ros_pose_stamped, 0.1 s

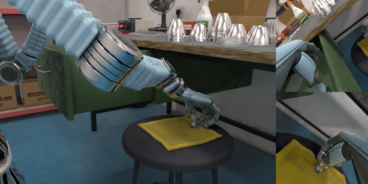R 701 -209 495, -3 1 -100, 99 -16 -3, 11, tips 16 75 127, 25 102 127, 6 103 127, -11 104 123, -28 106 106. L 495 60 705, 0 0 -100, -100 0 0, 108, tips 16 -23 126, 25 -155 127, 7 -155 127, -11 -156 122, -28 -156 103. Camera 104 -742 820, 54 80 -27, 83 -56 -1
right_pose: {position: {x: 0.7013, y: -0.2087, z: 0.4950}, orientation: {x: -0.760, y: -0.650, z: 0.009, w: 0.012}}
right_gripper: {position: 0.0114}
right_thumb: {thumb_x: 0.0163, thumb_y: 0.0750, thumb_z: 0.1267}
right_index: {index_x: 0.0246, index_y: 0.1025, index_z: 0.1274}
right_middle: {middle_x: 0.0063, middle_y: 0.1033, middle_z: 0.1266}
right_ring: {ring_x: -0.0111, ring_y: 0.1036, ring_z: 0.1225}
right_little: {little_x: -0.0276, little_y: 0.1064, little_z: 0.1064}
left_pose: {position: {x: 0.4948, y: 0.0601, z: 0.7053}, orientation: {x: 0.707, y: -0.707, z: -0.001, w: 0.000}}
left_gripper: {position: 0.1080}
left_thumb: {thumb_x: 0.0161, thumb_y: -0.0227, thumb_z: 0.1263}
left_index: {index_x: 0.0249, index_y: -0.1553, index_z: 0.1273}
left_middle: {middle_x: 0.0065, middle_y: -0.1551, middle_z: 0.1273}
left_ring: {ring_x: -0.0114, ring_y: -0.1558, ring_z: 0.1224}
left_little: {little_x: -0.0280, little_y: -0.1557, little_z: 0.1031}

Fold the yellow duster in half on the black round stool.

right_pose: {position: {x: 0.6978, y: -0.2087, z: 0.4935}, orientation: {x: -0.760, y: -0.649, z: 0.011, w: 0.013}}
right_gripper: {position: 0.0082}
right_thumb: {thumb_x: 0.0161, thumb_y: 0.0743, thumb_z: 0.1261}
right_index: {index_x: 0.0247, index_y: 0.0975, index_z: 0.1274}
right_middle: {middle_x: 0.0063, middle_y: 0.0993, middle_z: 0.1276}
right_ring: {ring_x: -0.0111, ring_y: 0.0986, ring_z: 0.1225}
right_little: {little_x: -0.0276, little_y: 0.1014, little_z: 0.1064}
left_pose: {position: {x: 0.4949, y: 0.0601, z: 0.7056}, orientation: {x: 0.707, y: -0.707, z: -0.001, w: 0.000}}
